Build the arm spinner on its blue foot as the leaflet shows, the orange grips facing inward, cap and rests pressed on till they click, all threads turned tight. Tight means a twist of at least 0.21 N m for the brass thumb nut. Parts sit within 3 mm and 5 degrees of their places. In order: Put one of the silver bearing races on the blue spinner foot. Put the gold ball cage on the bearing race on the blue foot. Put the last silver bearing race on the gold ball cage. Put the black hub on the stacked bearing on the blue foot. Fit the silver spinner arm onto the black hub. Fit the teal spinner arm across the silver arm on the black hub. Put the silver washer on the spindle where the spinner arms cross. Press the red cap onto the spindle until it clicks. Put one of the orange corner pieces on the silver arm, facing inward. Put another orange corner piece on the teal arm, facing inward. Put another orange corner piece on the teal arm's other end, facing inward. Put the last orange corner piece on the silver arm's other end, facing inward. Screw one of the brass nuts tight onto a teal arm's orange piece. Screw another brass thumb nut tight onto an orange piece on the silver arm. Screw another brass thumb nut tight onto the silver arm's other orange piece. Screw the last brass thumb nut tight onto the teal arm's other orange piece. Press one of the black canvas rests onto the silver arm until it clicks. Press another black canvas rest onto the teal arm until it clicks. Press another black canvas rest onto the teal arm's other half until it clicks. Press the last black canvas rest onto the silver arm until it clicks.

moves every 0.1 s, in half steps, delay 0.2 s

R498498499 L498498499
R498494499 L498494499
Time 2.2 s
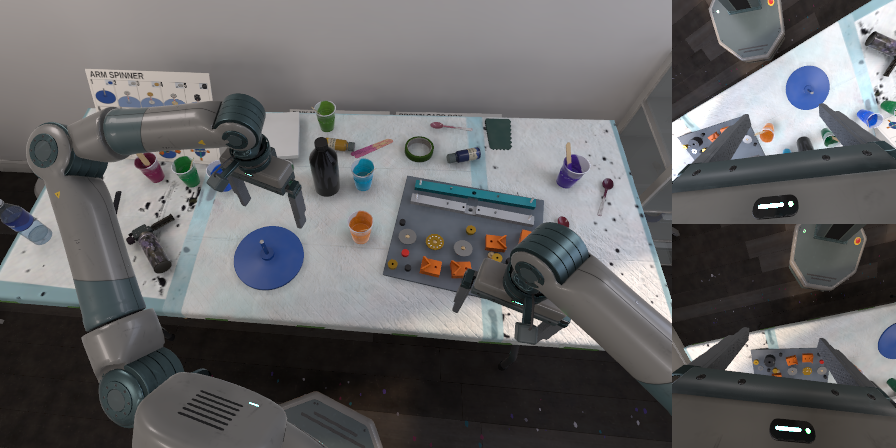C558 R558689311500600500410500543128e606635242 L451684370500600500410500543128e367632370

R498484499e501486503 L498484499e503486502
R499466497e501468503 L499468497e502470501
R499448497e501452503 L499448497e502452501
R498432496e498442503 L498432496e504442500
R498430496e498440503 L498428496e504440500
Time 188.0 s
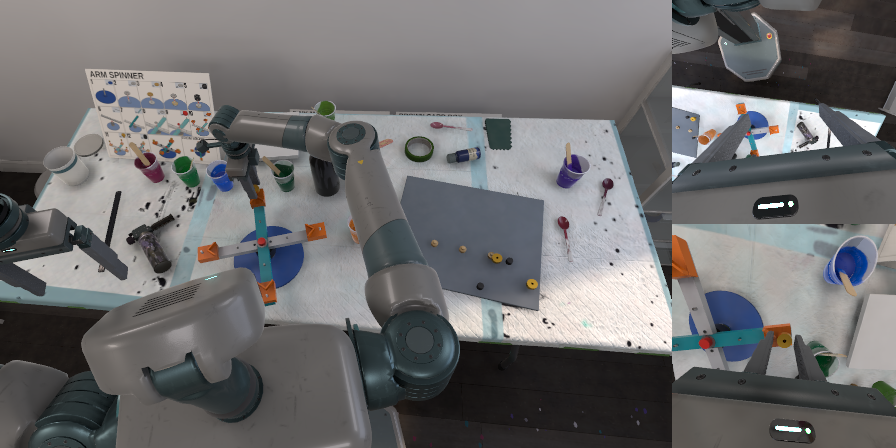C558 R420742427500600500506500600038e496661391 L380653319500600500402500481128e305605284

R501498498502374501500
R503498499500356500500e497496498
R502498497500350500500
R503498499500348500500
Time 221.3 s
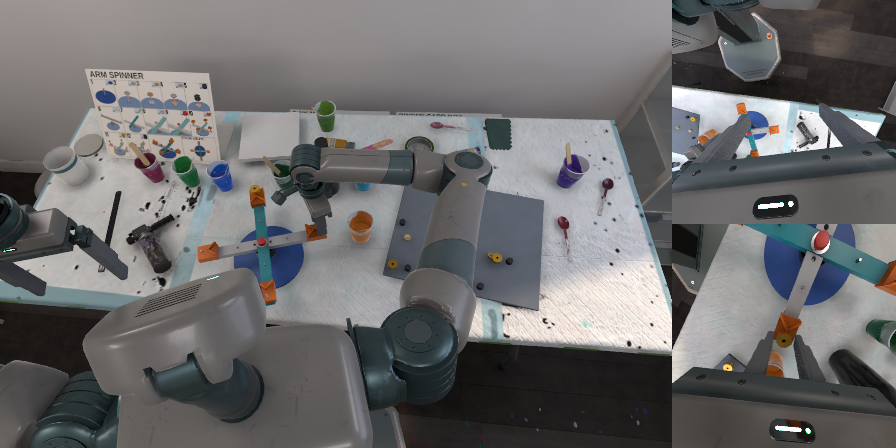C558 R469742395500600500446500584038e553678385 L380653319500600500402500481128e305605284

R503498499500348500500
R501498498500346500500
R501498498500346500500e501474505
R501498498500346500500
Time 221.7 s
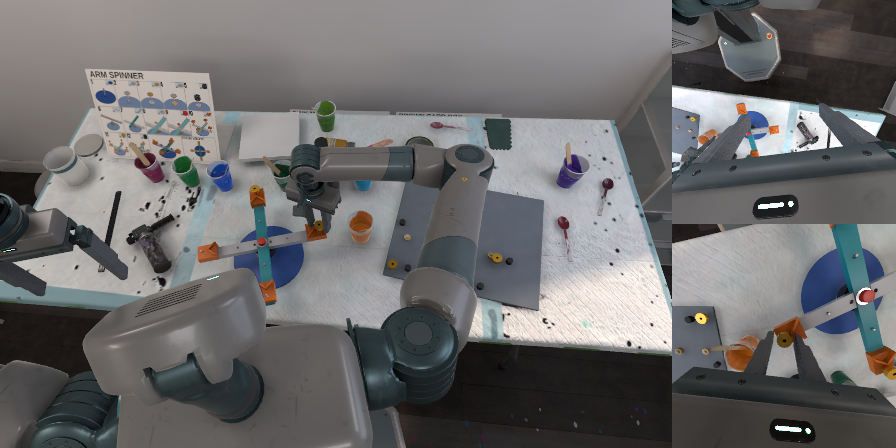C558 R469742395500600500402500521038e553674385 L380653319500600500402500481128e305605284

R501498498500348500500
R501498498500348500500
R502498497500348500500
R501498498500346500500e500478504
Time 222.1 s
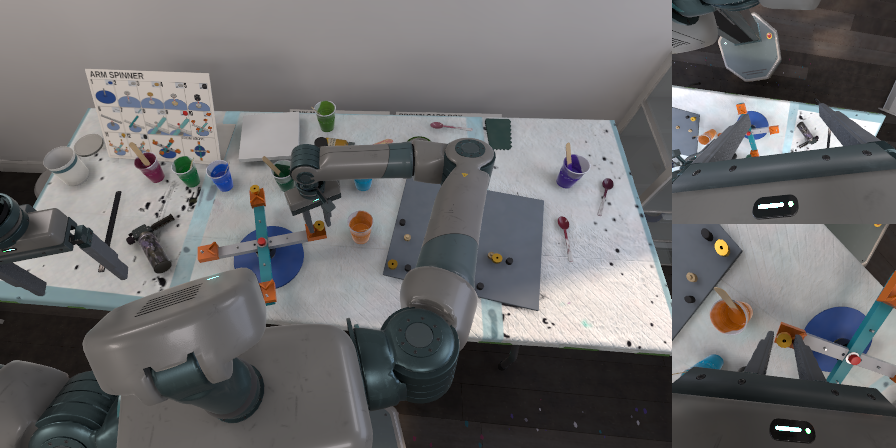C558 R469742395500600500418500443038e553670386 L380653319500600500402500481128e305605284

R501498498500346500500
R503498499500346500500
R501498498500346500500
R501498498500348500500
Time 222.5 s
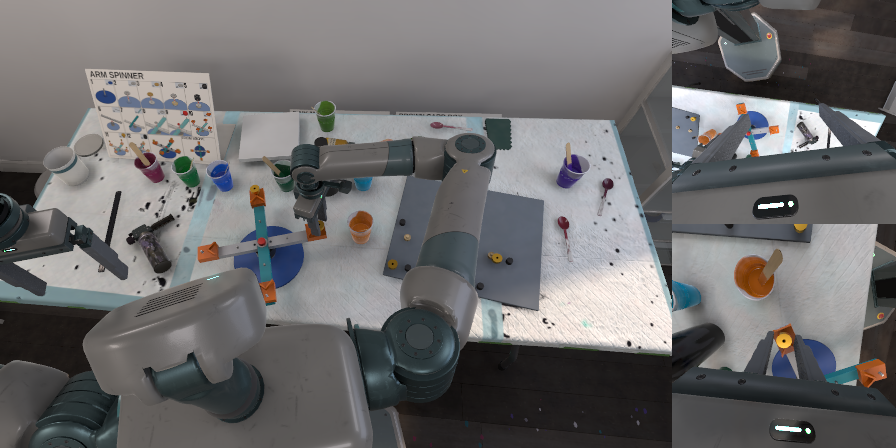C558 R469742395500600500485500401038e553667387 L380653319500600500402500481128e305605284

R501498498500348500500e498482503
R501498498500348500500
R501498498500346500500
R501498498500346500500e498480503
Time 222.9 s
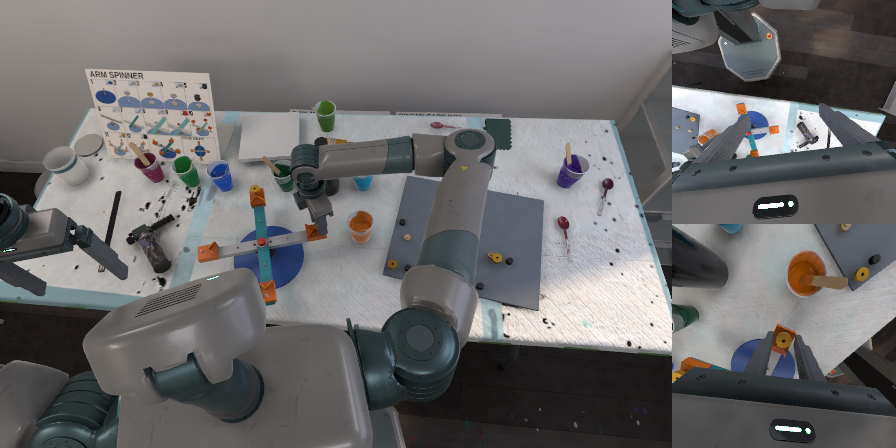C558 R469742395500600500562500421038e553664387 L380653319500600500402500481128e305605284

R501498498500346500500
R503498499500346500500
R501498498499346502500
R503498499499348502500e496484502
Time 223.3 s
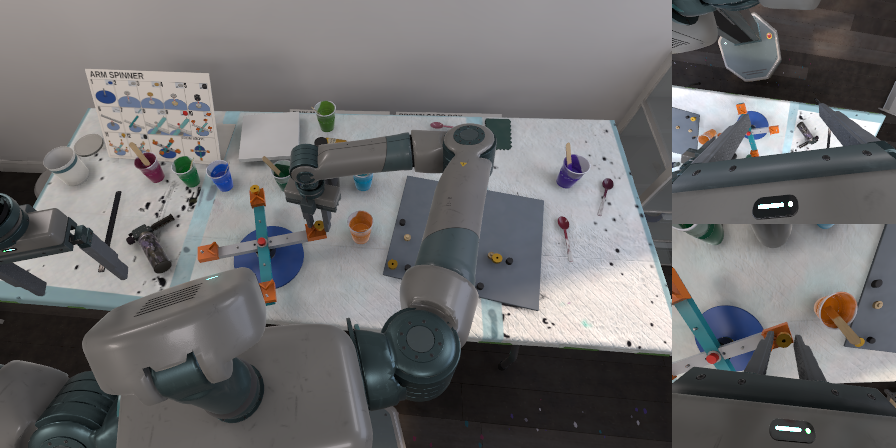C558 R469742395500600500598500482038e552662388 L380653319500600500402500481128e305605284

R504500498500348500500
R503500499500348500500
R501498498500354500500
R501498498500392500500
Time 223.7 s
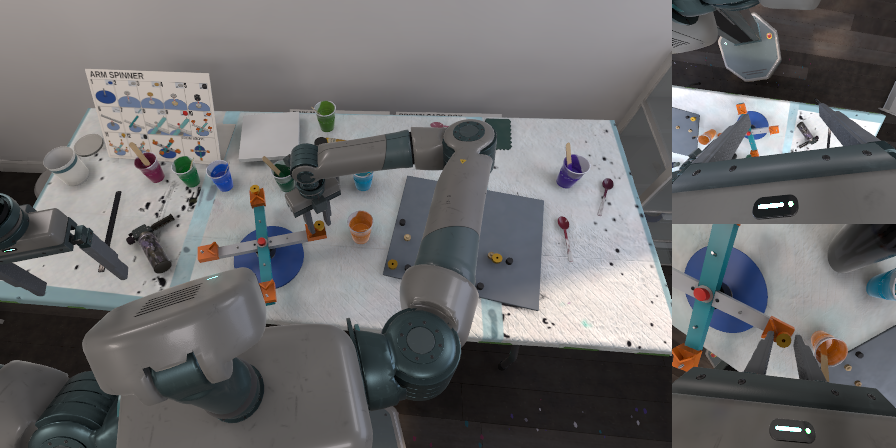C558 R469742395500600500574500567038e552659388 L380653319500600500402500481128e305605284

R501498498500436500500
hold
hold
hold
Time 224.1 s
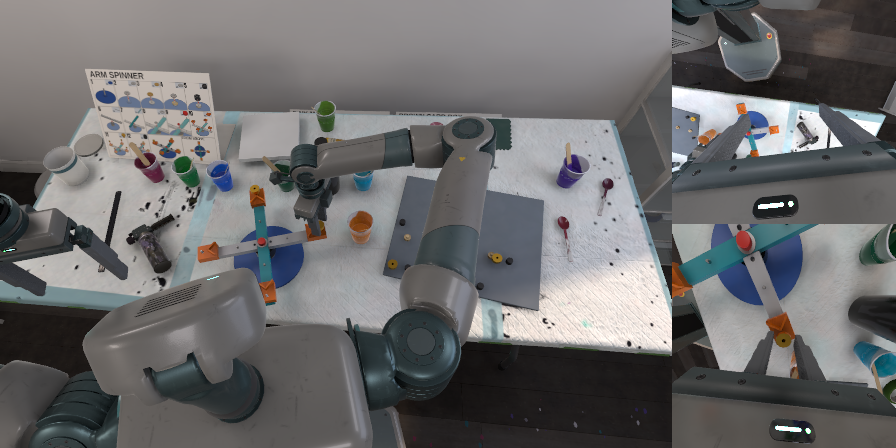C558 R469742395501600500527500596038e552658388 L380653319500600500402500481128e305605284

hold
R501498498500500500462
R501496498500508500500
R501496498500546500500e500502500
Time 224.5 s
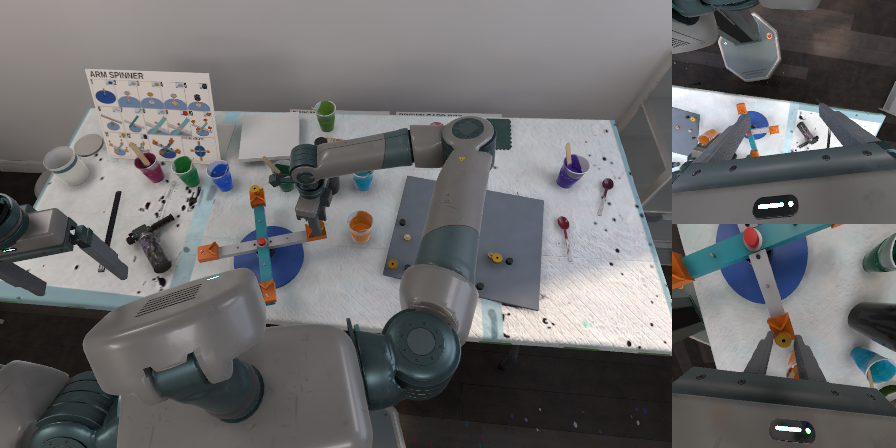C558 R469742395501600500525500597038e552658388 L380653319500600500402500481128e305605284

R501496498500590500500
R501498498500626500500
R502498497502644501500e501512498
R502498497502650501500
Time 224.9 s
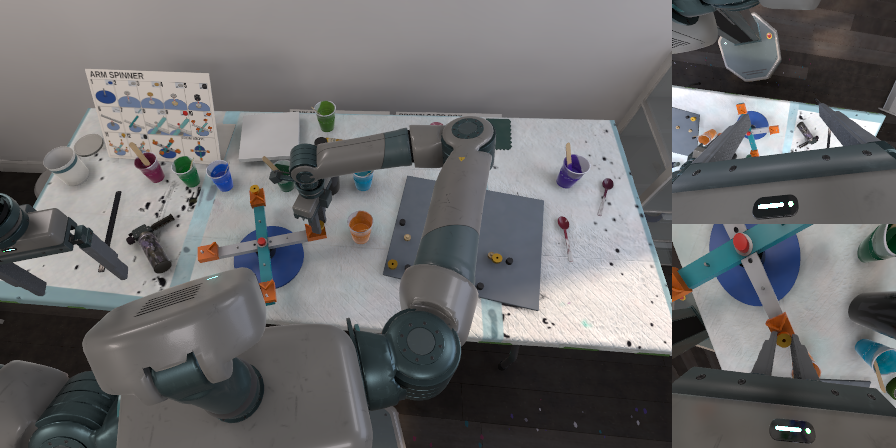C558 R469742395501600500550500587026e552659388 L380653319500600500402500481128e305605284

R501498498502652501500
R501498498500652500500e501516498
R501498498500654500500
R501498498500654500500
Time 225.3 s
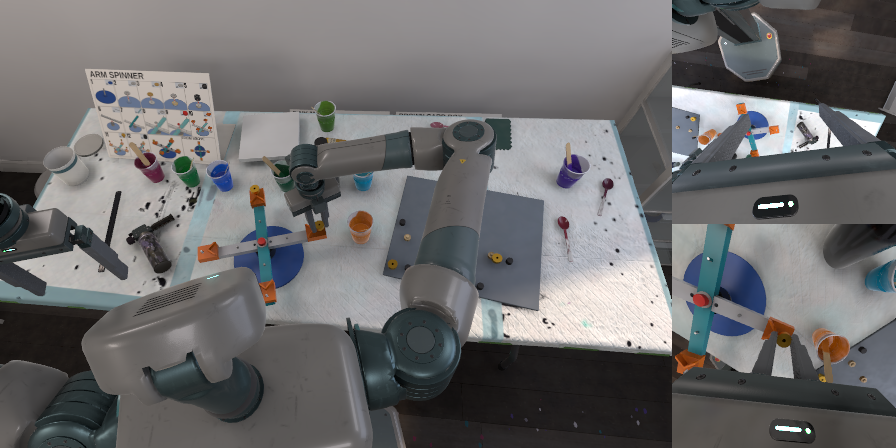C558 R469742395500600500594500535025e552660388 L380653319500600500402500481128e305605284

R501498498502654501500e501514498
R501498498502654501500
R501498498500652500500
R501498498500652500500
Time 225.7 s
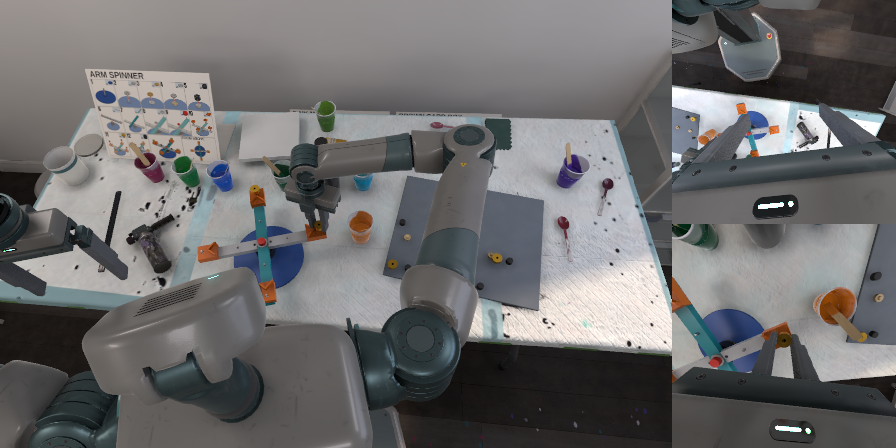C558 R469742395500600500585500447025e553663387 L380653319500600500402500481128e305605284

R503498499500652500500
R503498499500654500500e499516497
R503498499500654500500
R503498499500654500500
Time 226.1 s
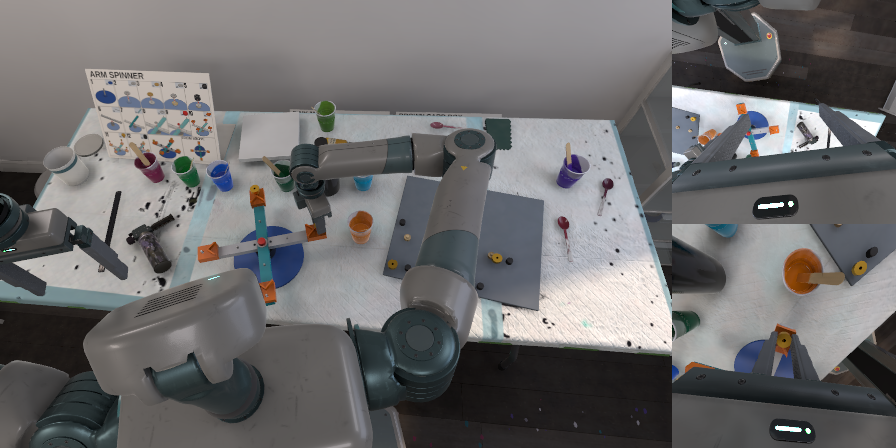C558 R469742395500600500520500402025e553667387 L380653319500600500402500481128e305606284

R501498498500654500500
R502498497500654500500e499518497
R502498497500654500500
R501498498500654500500
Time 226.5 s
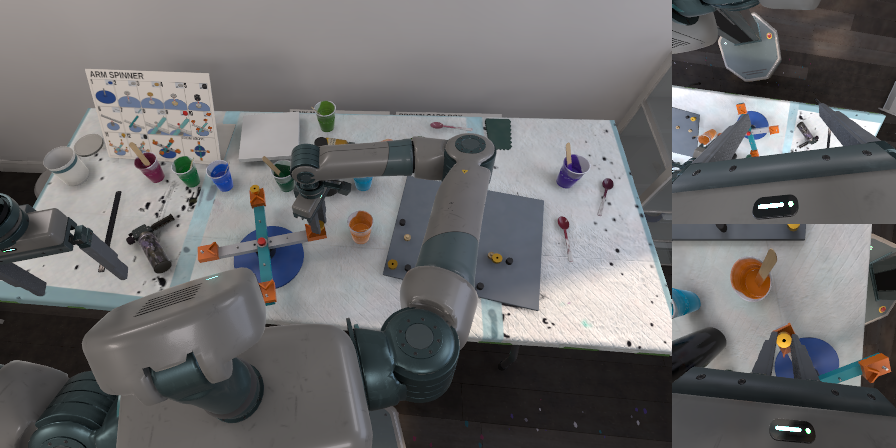C558 R469742395500600500442500419025e553670386 L380653319500600500402500481128e305605284

R501498498500654500500
R501498498500652500500
R501498498500648500500e498520496
R501498498500622500500
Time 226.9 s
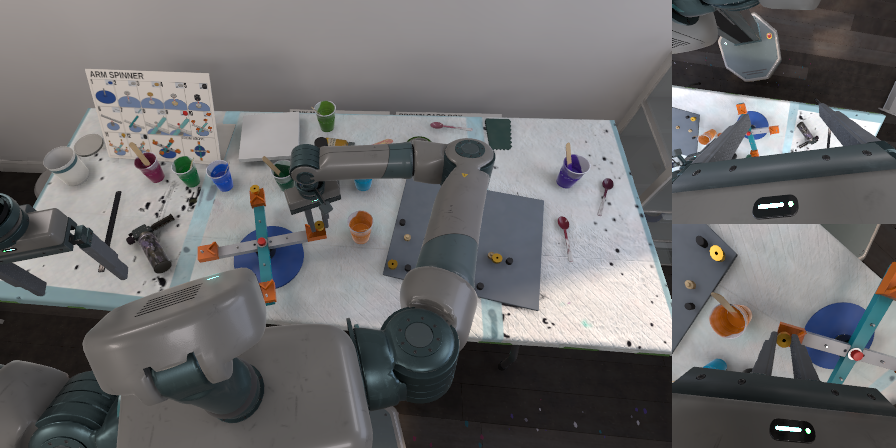C558 R469742395500600500401500487025e553673386 L380653319500600500402500481128e305605284

R501498498500594500500
R501500498500570500500
R501498498500558500500
R501498498500552500500
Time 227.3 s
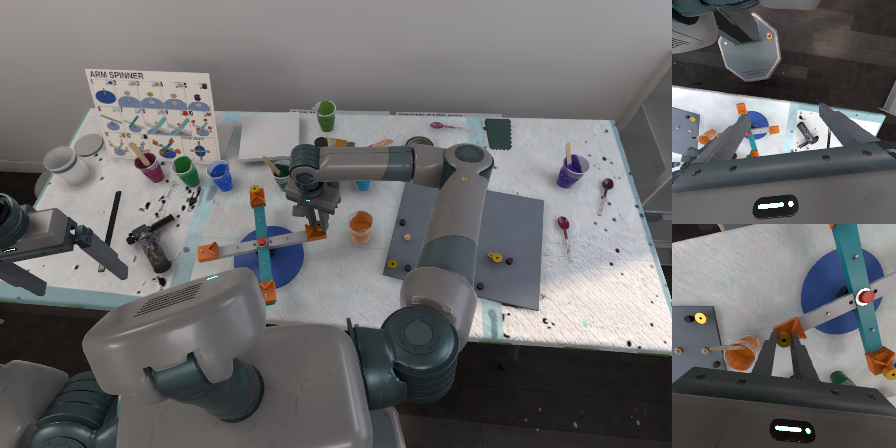C558 R469742395500600500413500549025e553675385 L380653319500600500402500481128e305605284

R501498498500556500500
R501498498500580500500
R501500498500602500500e499514497
R501498498502590501500
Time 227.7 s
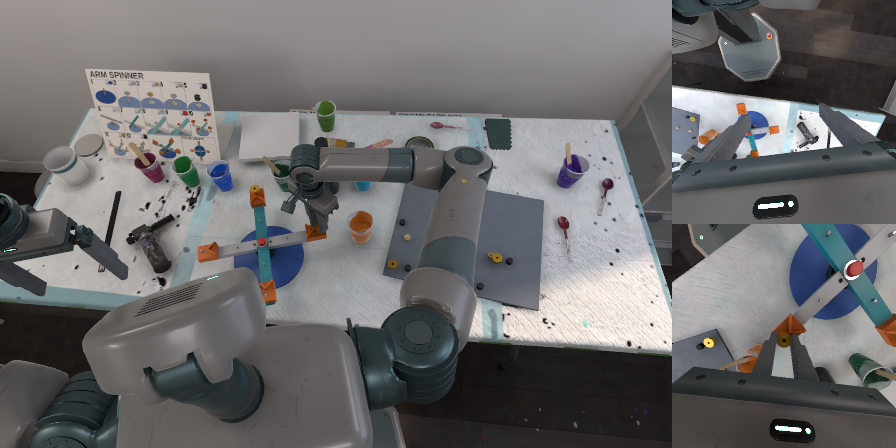C558 R469742395501600500431500573025e553677385 L380653319500600500402500481128e305605284

R501498498502558501513
hold
hold
hold
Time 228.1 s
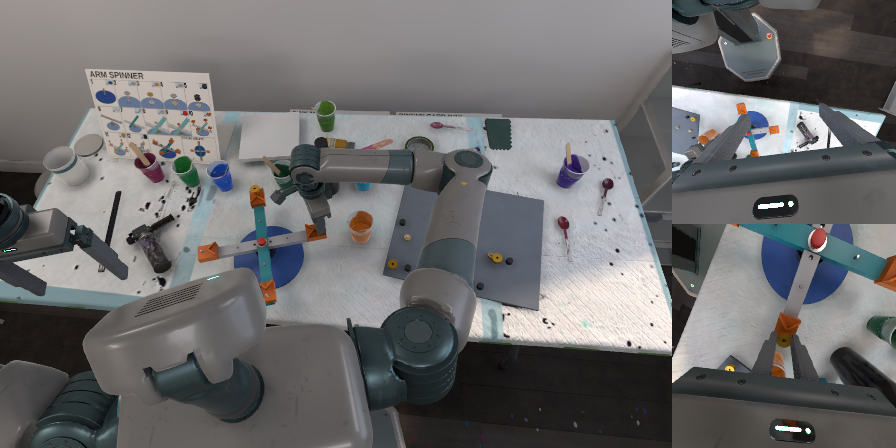C558 R469742395500600500468500595038e553678384 L380653319500600500402500481128e305605284

hold
hold
R502500497500492500500
R501500498500454500500
R501498498500410500500
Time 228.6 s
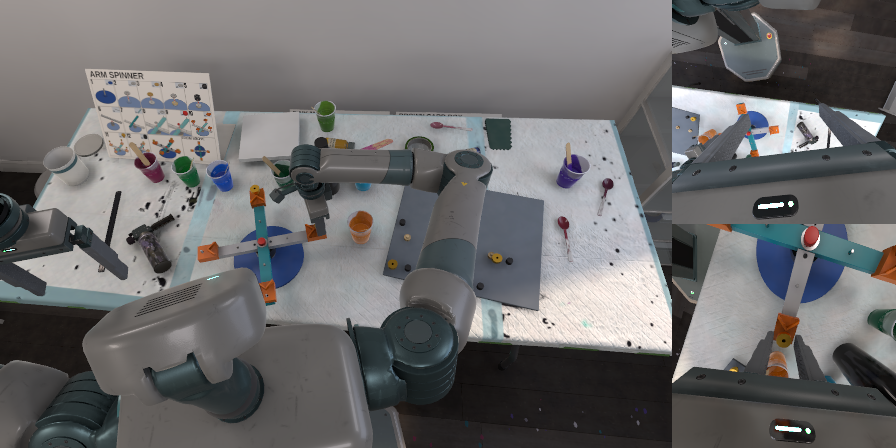C558 R469742395500600500470500595038e553678384 L380653319500600500402500481128e305605284

R501498498500374500500
R501498498500356500500
R501498498500350500500e500472507
R503498499500348500500
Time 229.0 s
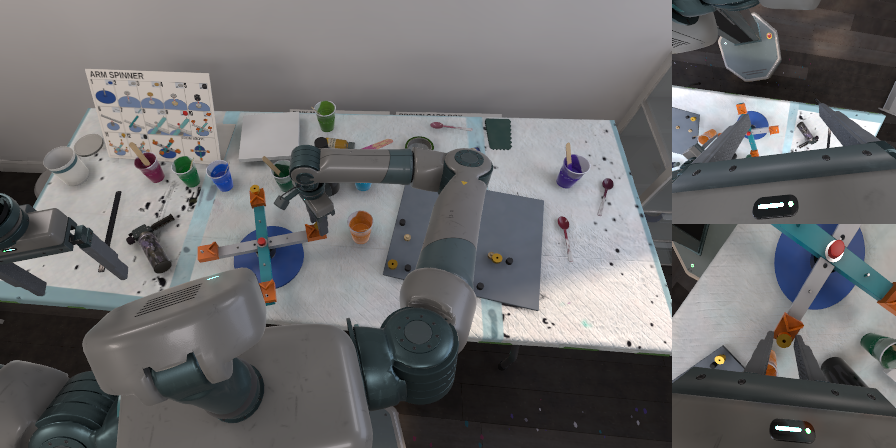C558 R469742395500600500439500579038e553677385 L380653319500600500402500481128e305605284

R503498499500348500500
R503498499500346500500
R501498498500346500500
R501498498500346500500e497476505
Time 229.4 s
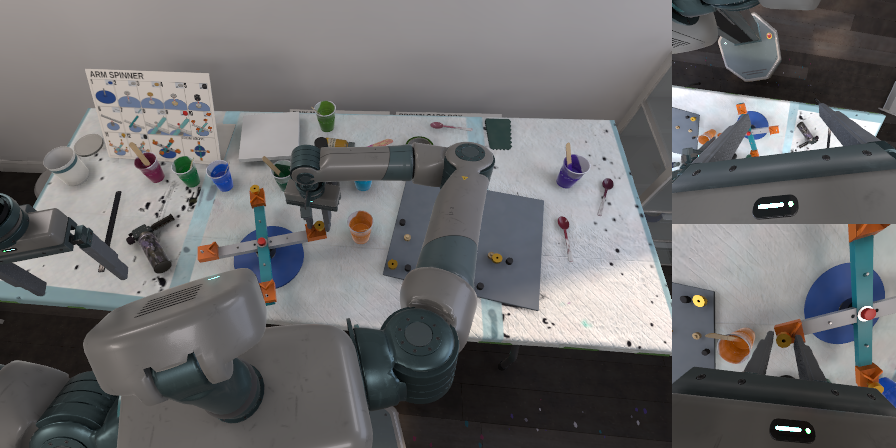C558 R469742395500600500400500501038e554672386 L380653319500600500402500481128e305606284

R501498498500348500500
R501498498500348500500
R501498498500348500500
R501498498500346500500
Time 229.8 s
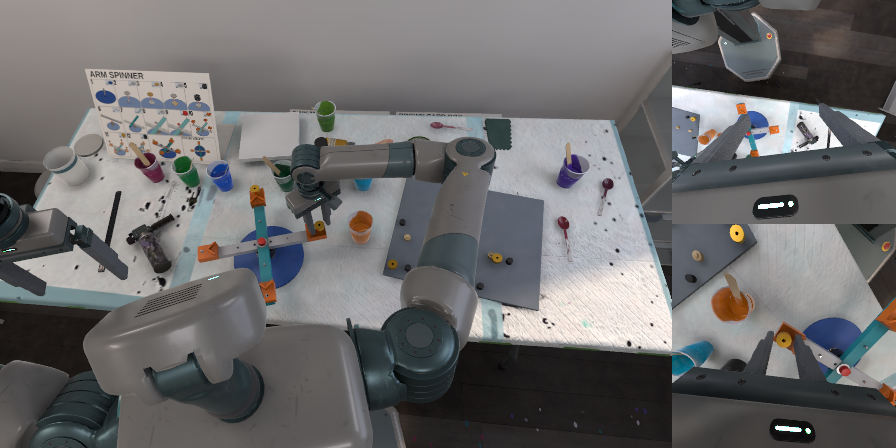C558 R469742395500600500431500428038e553669386 L380653319500600500402500481128e305605284

R502498497500346500500e497476505
R501498498500346500500
R503498499502346501500
R501498498502346501500
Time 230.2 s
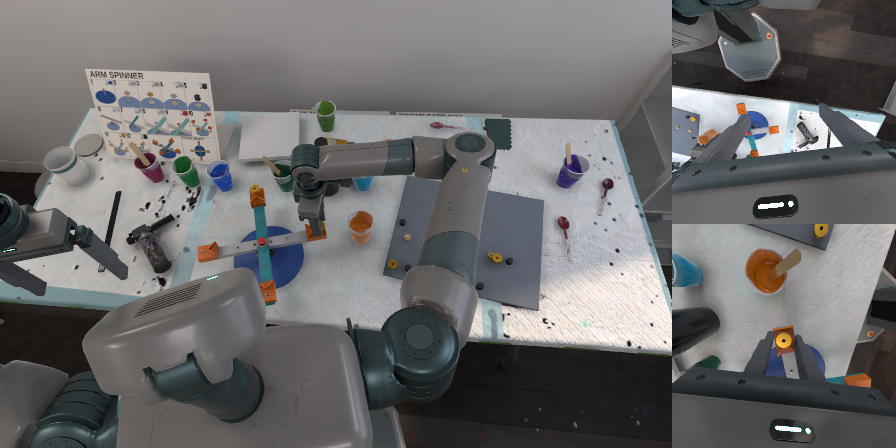C558 R469742395500600499495499400038e553667387 L380653319500600500402500481128e305605284

R501498498502348501500
R501498498500348500500
R501498498500348500500e495480504
R501498498500346500500
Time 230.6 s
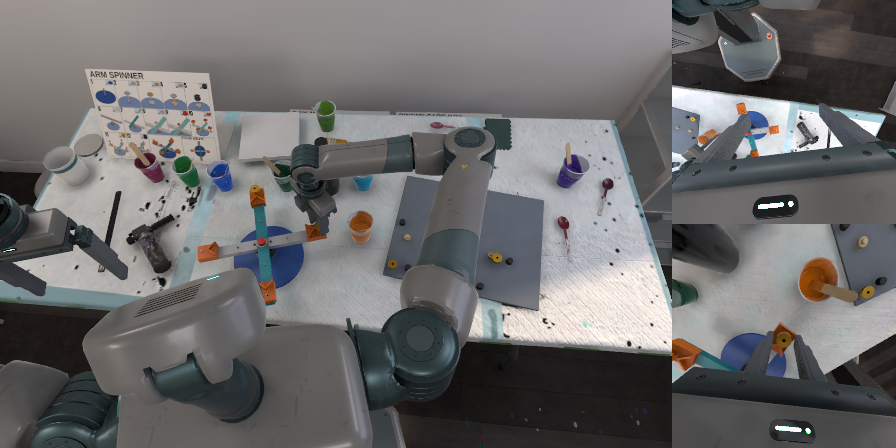C558 R469742395500600500577500436038e553663387 L380653319500600500402500481128e305605284

R503498499500346500500
R501498498500346500500
R504498498500346500500
R501498498500348500500e496486502
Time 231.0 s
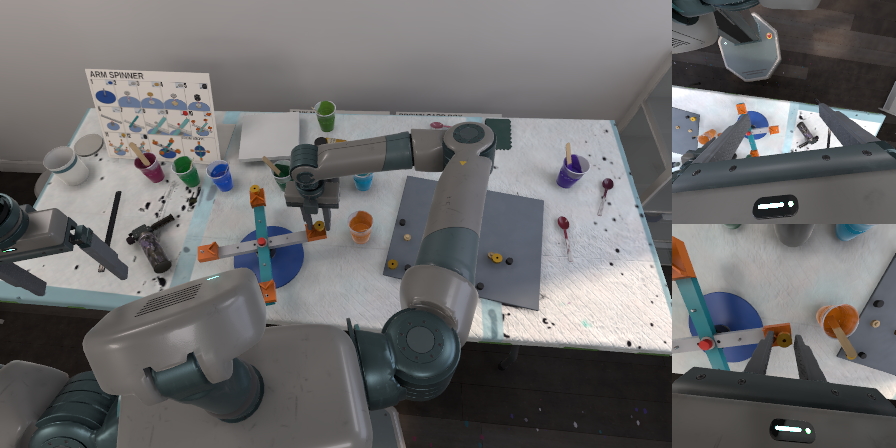C558 R469742395500600500599500512038e552661388 L380653319500600500402500481128e305605284

R501498498500348500500
R501498498500354500500
R501500498500392500500
R503498499499436502500
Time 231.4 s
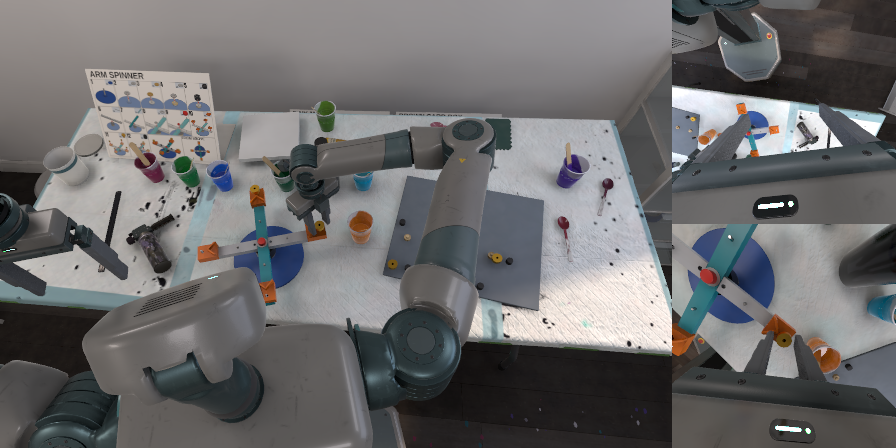C558 R469742395501600500567500574038e552659388 L380653319500600500402500481128e305605284

hold
R503498499
hold
hold
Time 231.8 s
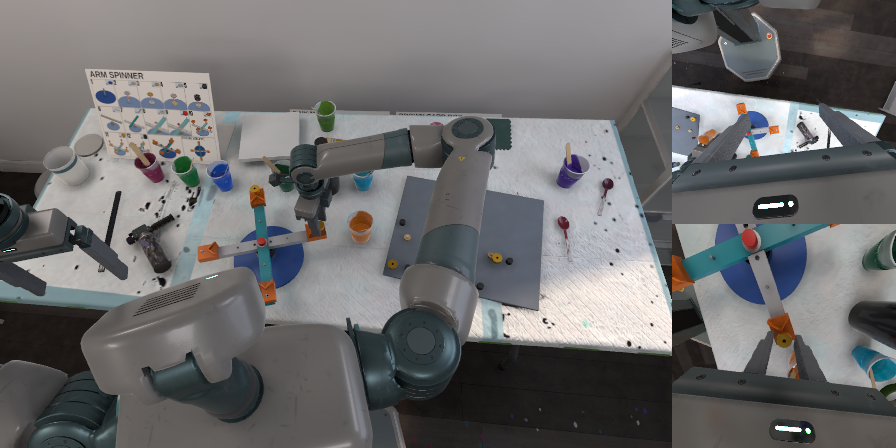C558 R469742395500600500526500597038e552658388 L380653319500600500402500481128e305605284

R501498498500500500462
hold
hold
hold
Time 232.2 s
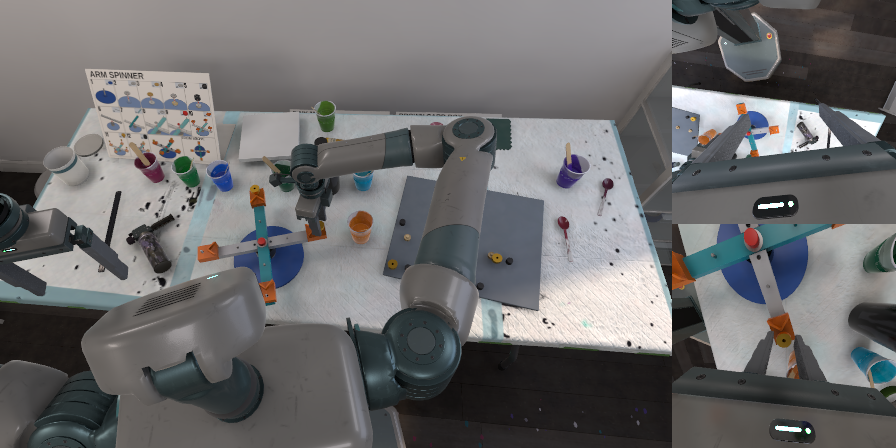C558 R469742395500600500525500597026e552658388 L380653319500600500402500481128e305605284

R501498498500508500500
R501498498500546500500e497502501
R501498498500590500500
R501500498500626500500
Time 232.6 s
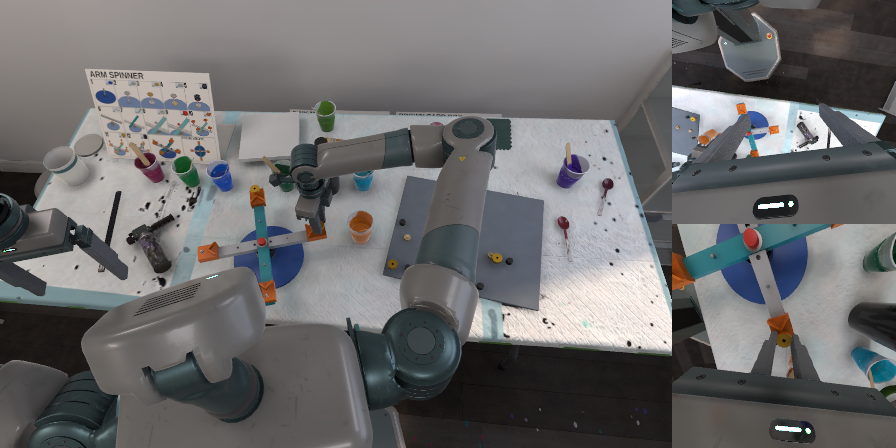C558 R469742395500600500530500595026e552658388 L380653319500600500402500481128e305605284

R502500497500644500500e498514499
R502500497500650500500
R501500498501648498500
R501498498501622498500
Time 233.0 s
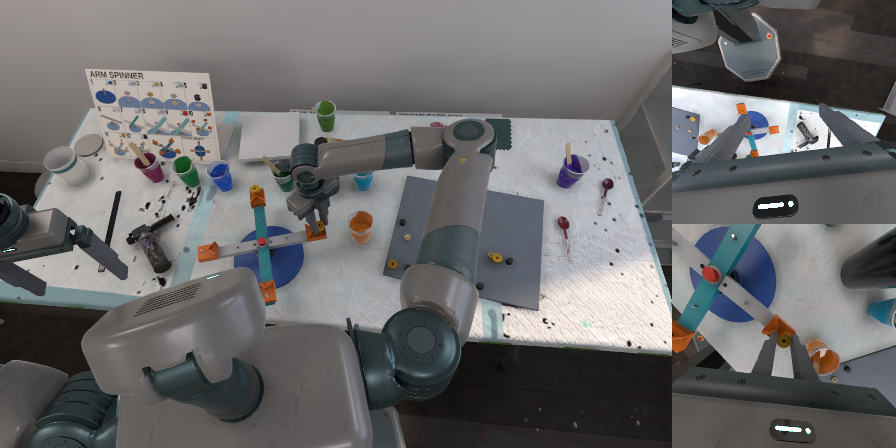C558 R469742395500600499585501553025e552660388 L380653319500600500402500481128e305605284

R501500498501594498500
R501500498500570500500
R501500498500558500500e497502501
R501500498500552500500
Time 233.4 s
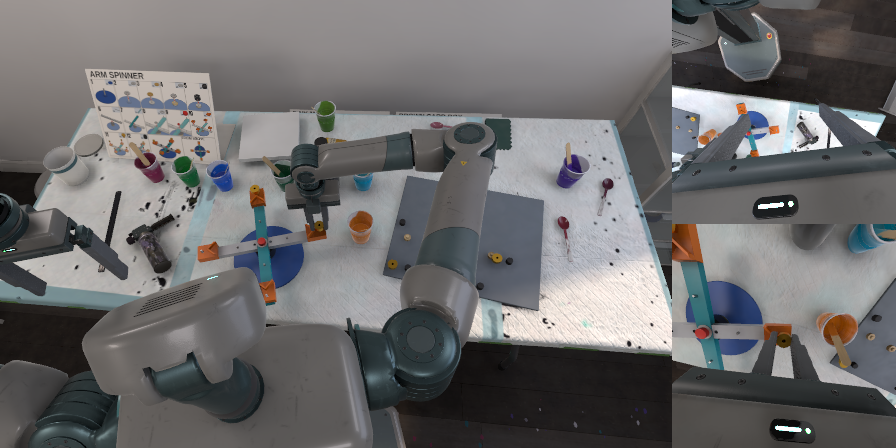C558 R469742395500600500600500498025e553662387 L380653319500600500402500481128e305605284

R501498498501556498500
R501498498501580498500
R501500498501610498500
R501500498500634500500
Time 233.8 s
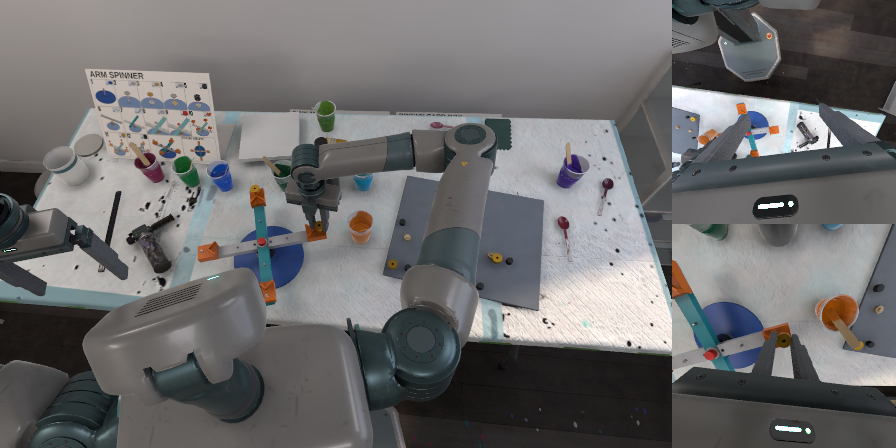C558 R469742395500600500596500472025e553662387 L380653319500600500402500481128e305605284

R501500498500646500500e501514498
R501500498500652500500
R501500498500654500500
R501500498500654500500
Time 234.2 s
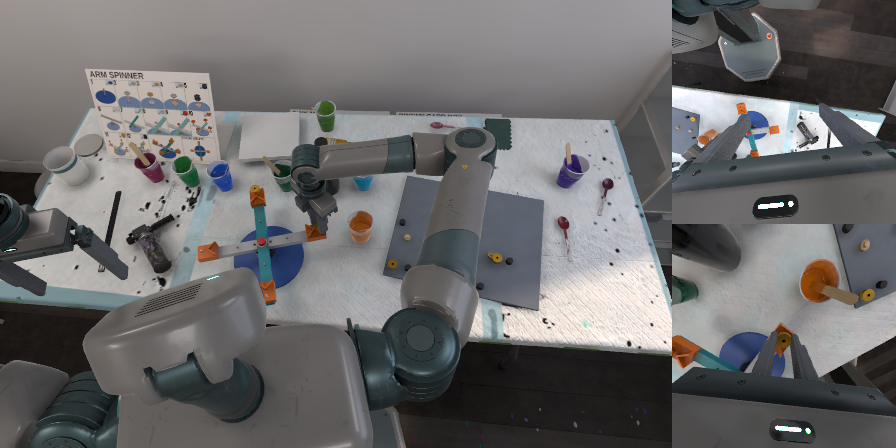C558 R469742395500600500548500412025e553665387 L380653319500600500402500481128e305605284

R501500498500654500500
R501500498500654500500e497520498
R501500498500654500500
R501500498500652500500
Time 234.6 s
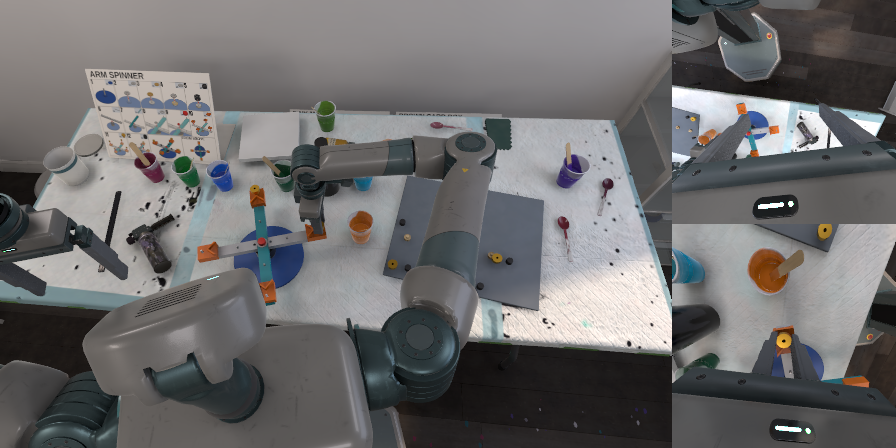C558 R469742395500600500469500405025e553668386 L380653319500600500402500481128e305605284

R501500498500652500500
R501500498500652500500e498522496
R501500498500654500500
R501500498500654500500
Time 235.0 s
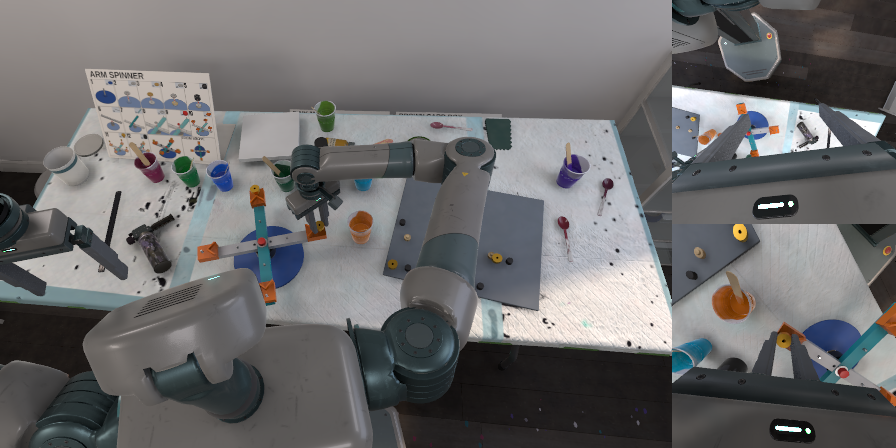C558 R469742395500600500409500458025e553671386 L380653319500600500402500481128e305605284

R501500498500654500500e498522496
R501500498500654500500
R501500498500654500500
R501500498500654500500
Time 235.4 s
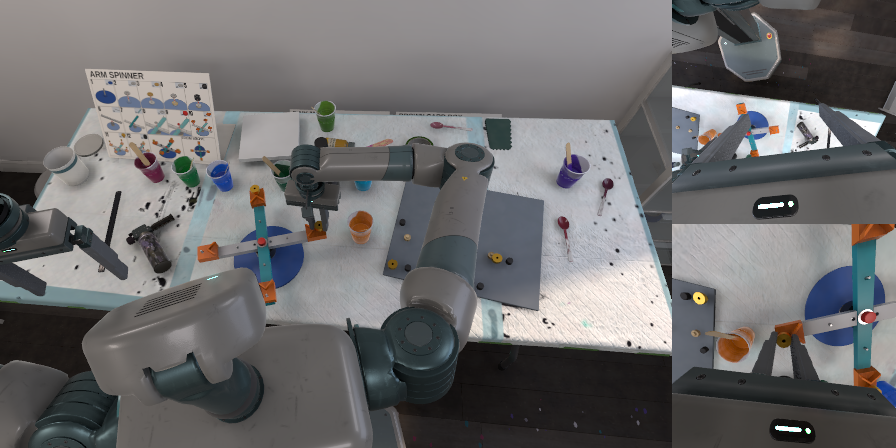C558 R469742395500600500407500537025e553675385 L380653319500600500402500481128e305605284

R503500499500646500500e496522495
R503500499500608500500
R503498499500564500513
hold
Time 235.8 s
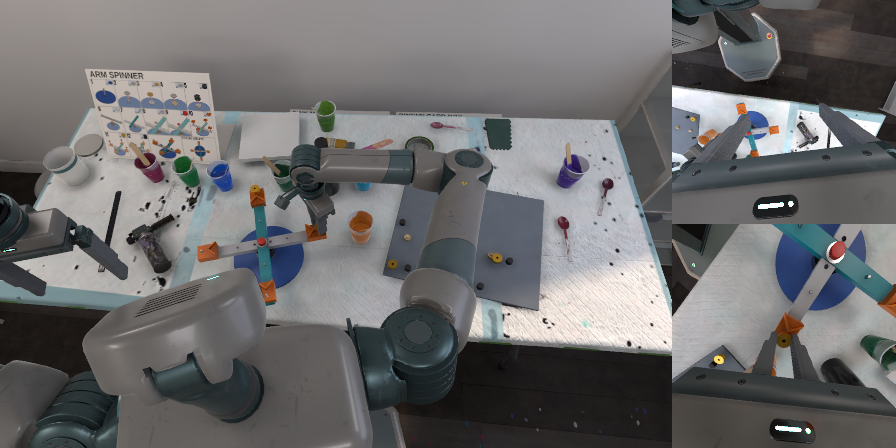C558 R469742395500600500459500591025e553678384 L380653319500600500402500481128e305605284

hold
hold
R501500498501492498500
R501500498500454500500
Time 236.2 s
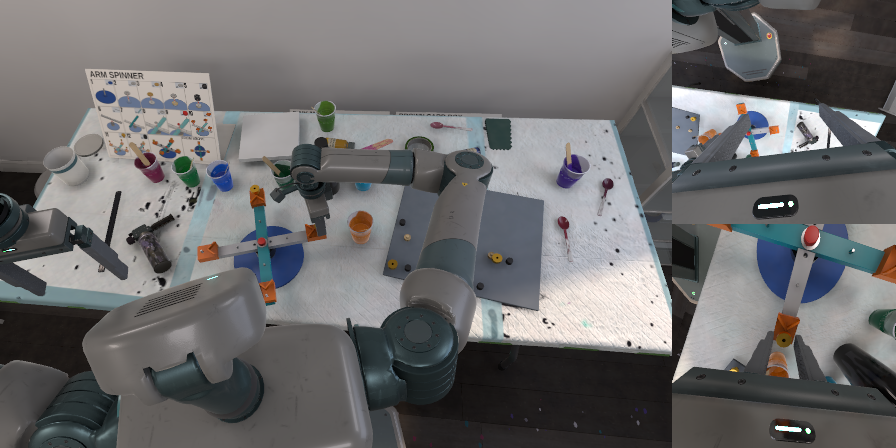C558 R469742395500600500471500596038e553678384 L380653319500600500402500481128e305605284

R501498498500410500500
R501498498500374500500
R501498498502356501500e499476506
R501498498502350501500
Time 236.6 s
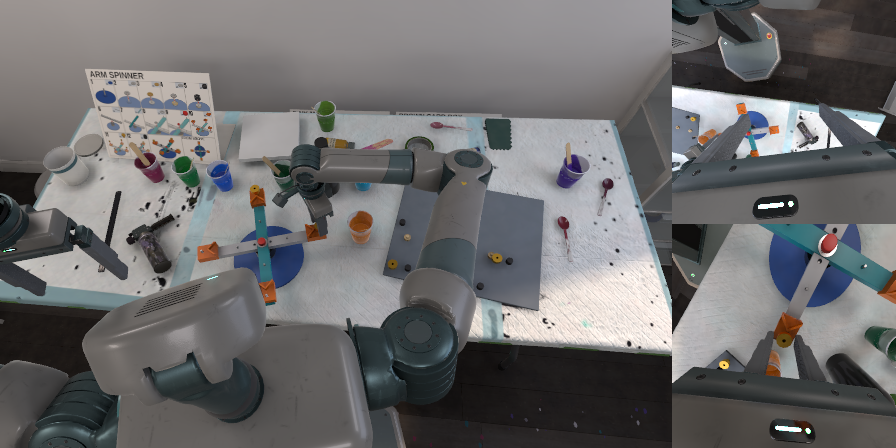C558 R469742395500600500447501585038e553678384 L380653319500600500402500481128e305605284

R501498498500348500500
R501498498500348500500
R501498498500348500500e499474506
R501498498500346500500
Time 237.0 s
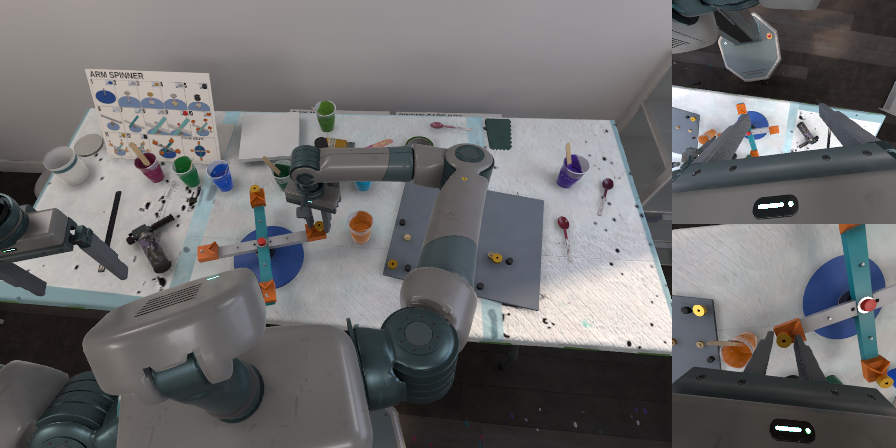C558 R469742395500600500402500521038e553674385 L380653319500600500402500481128e305605284

R501498498500346500500
R503498499500346500500
R504498498500348500500
R503498499500348500500e497476505
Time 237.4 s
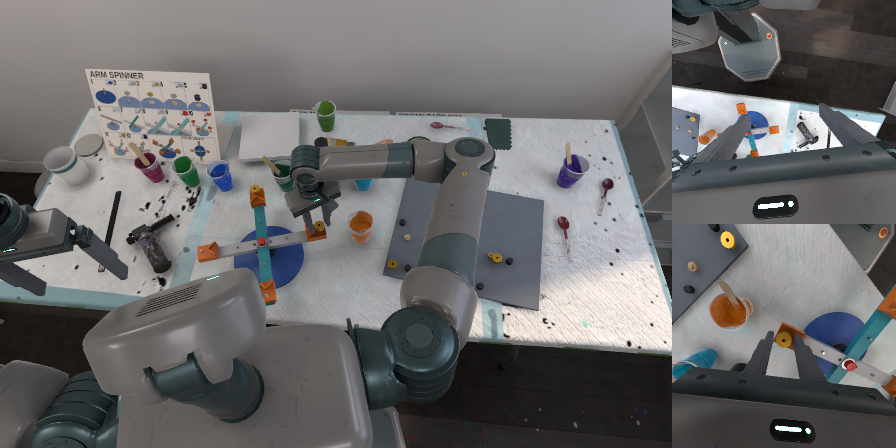C558 R469742395500600500424500435038e553670386 L380653319500600500402500481128e305605284

R501498498500348500500
R501498498500346500500
R501498498500346500500
R501498498500346500500
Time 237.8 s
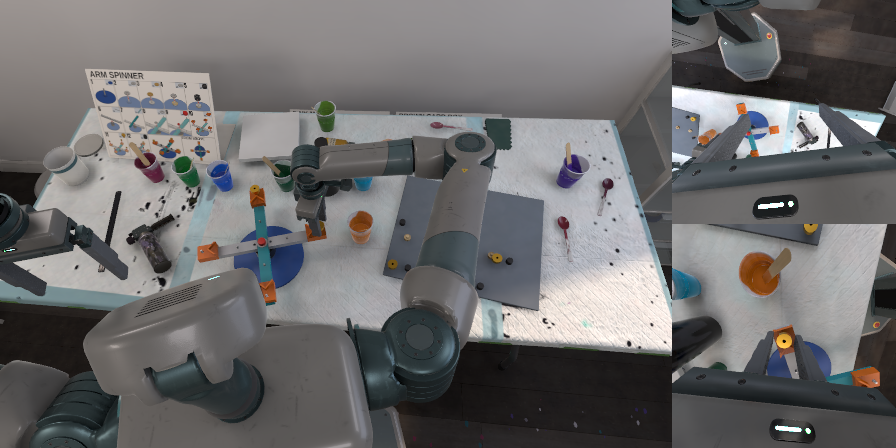C558 R469742395500600500495500400038e553667387 L380653319500600500402500481128e305606284

R501498498500346500500e495480504
R501498498500346500500
R501498498500348500500
R501498498500348500500
